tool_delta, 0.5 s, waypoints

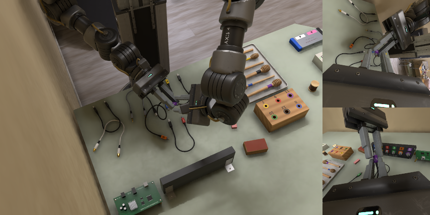R -13 851 561, 69 34 -64, -65 -8 -75, 12. L 5 837 546, -61 64 47, 15 -49 86, 26. Camera 998, -5 84 54, 100 6 0

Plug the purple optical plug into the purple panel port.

R498503502499498501488 L510508444500500500522
